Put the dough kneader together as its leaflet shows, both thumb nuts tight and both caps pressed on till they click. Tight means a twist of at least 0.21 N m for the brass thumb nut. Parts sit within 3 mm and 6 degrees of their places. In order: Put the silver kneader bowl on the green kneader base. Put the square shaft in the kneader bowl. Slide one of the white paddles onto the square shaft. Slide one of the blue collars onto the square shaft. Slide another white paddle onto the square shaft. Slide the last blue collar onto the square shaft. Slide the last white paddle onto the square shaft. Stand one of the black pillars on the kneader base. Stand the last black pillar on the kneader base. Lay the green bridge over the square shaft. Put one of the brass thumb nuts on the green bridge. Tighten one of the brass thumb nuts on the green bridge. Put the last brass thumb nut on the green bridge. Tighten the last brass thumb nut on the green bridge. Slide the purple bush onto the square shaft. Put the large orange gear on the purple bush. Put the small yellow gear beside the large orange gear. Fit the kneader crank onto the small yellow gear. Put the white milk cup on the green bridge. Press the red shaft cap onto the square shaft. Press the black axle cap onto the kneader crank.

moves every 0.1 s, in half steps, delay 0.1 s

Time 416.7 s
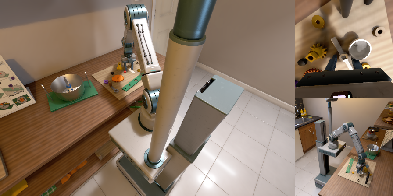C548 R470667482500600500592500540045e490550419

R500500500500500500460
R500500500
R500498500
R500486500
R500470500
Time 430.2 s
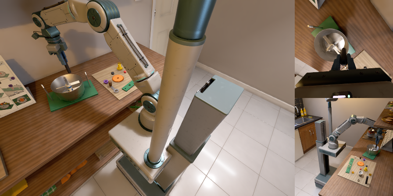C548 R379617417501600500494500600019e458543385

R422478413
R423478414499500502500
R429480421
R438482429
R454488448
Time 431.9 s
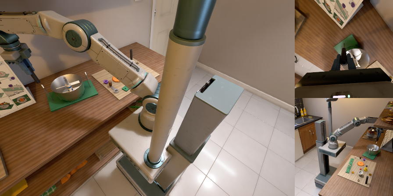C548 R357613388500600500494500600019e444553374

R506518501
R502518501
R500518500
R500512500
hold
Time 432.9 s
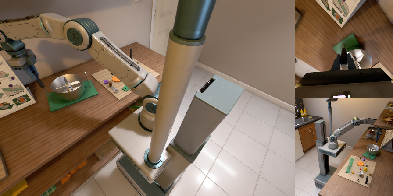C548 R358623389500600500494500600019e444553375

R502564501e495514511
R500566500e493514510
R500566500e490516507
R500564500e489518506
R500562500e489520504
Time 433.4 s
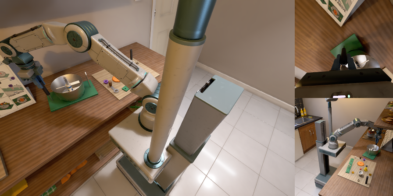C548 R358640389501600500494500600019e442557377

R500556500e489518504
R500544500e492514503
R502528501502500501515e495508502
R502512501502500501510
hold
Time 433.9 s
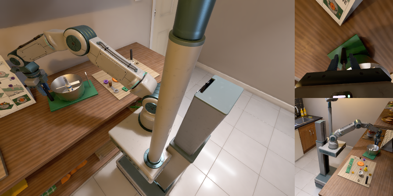C548 R358650389500600500494500600029e440561377

hold
R500500500
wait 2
R500486500
R500470500
R500440500
R503418504500500500503
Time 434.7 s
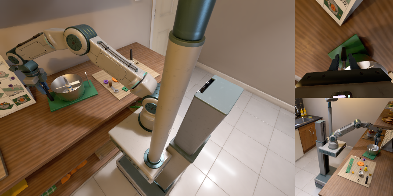C548 R358644389500600501494499600029e441559377

R517408517
R533416538498500499503
R555444563
R569474579
R577494586
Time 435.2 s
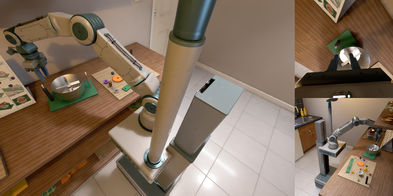C548 R368627400500600500494500600035e451548381

R578498587
R578500587
R577504586501498498503
R576506588
R576508588
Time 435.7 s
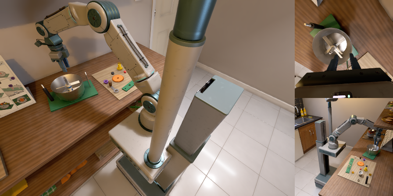C548 R387627423501600500493500600038e464541389

R578508589
R578508587
R578508587
R577508586
R576508588
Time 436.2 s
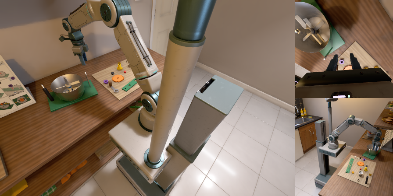C548 R407629446501600500493500600038e474540398

R576510588
R577510586
R577508586
R577508586
R578508587
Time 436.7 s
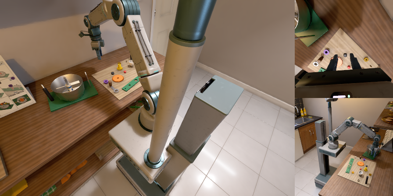C548 R426632468501600500493500600038e482542408

R578508587
R578508589
R577510586
R577510586
R577508586
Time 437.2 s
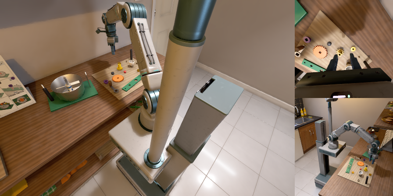C548 R446634491501600500493500600038e489550419

R576508588
R577508586
R577508586
R573508580
R564508572
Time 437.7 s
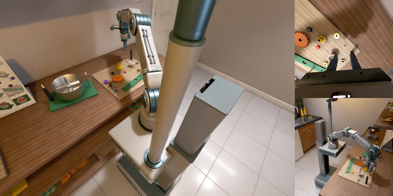C548 R465636513500600500493501600038e496565432

R546506552
R529504533
R513502515
hold
hold
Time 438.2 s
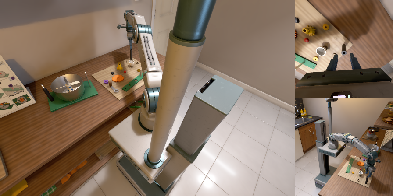C548 R472637521500600500493500600038e497576437

hold
R497512501
R497528501
R496552500
R498562499501502503500
R498558499
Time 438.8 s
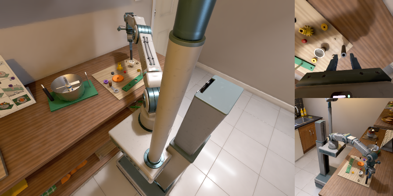C548 R471644521500600500493500600038e497577438

R500540500
R500520500
R500506500
hold
R500500500500498500462
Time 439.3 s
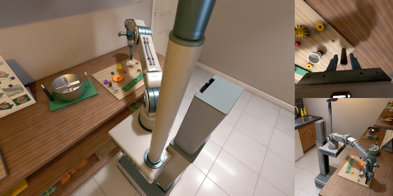C548 R471651521499600500494500600038e498578438

hold
hold
hold
R500498500
R500486500
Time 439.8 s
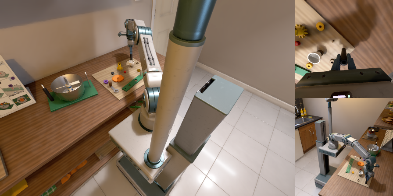C548 R471651521499600500493500600019e498578438

R499470497
R492446488
R481434474
R462440445500496500500
R444458421500494500500
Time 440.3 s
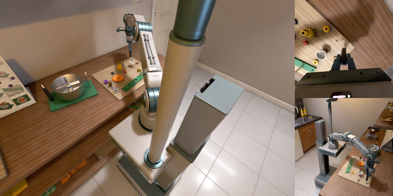C548 R468639516499600501492499600019e497568433

R435468408498492499500
R435468408498492499500
R437470409498492499500
R437470407500494500500
R436470406500494500500
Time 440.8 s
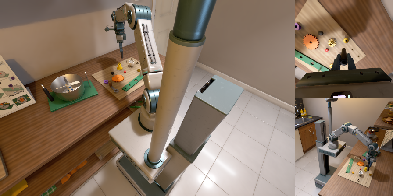C548 R452631492500600501486499599019e493548418

R436470406500492500500
R437470409498492499500
R437470409497494501500
R435470408497494501500
R436470406500492500500
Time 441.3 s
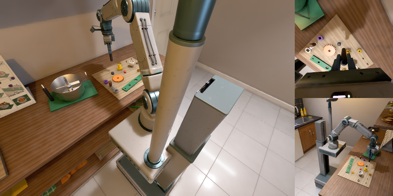C548 R435624468499600500480500598019e489537404

R436472406500492500500
R437472409500492500500
R437470409500494500500
R437470409500494500500
R436470406498492499500
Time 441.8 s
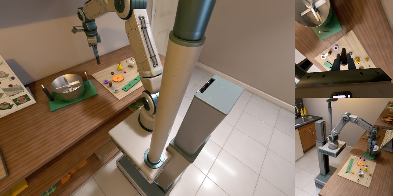C548 R419616444500600501474499597019e485531392

R437472409498492499500
R440472415499494502500
R447476425499494502500
R462482445
R475490464
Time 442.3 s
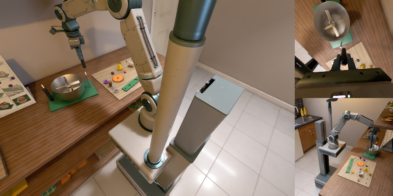C548 R406610424500600500468500595019e481529385

R490496484
R498498495
hold
hold
R507508503
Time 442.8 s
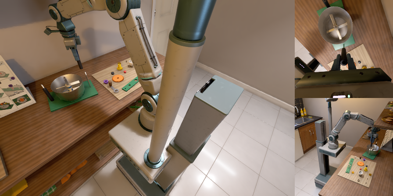C548 R404610422500600500468500595019e481529384

R514518504e510498507
R517524506
R515522505
R510522502502498501500
R504520500
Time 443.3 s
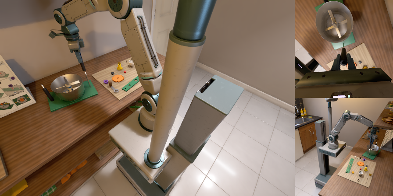C548 R408615423499600500468500595019e483528385

R500518500
R500516500
R502512501
hold
hold
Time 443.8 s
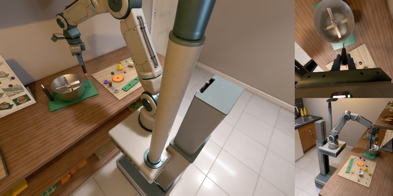C548 R408618423499600500468499595019e482529386

hold
R500510500
R500522500
R500542500
R500556500
R500564500
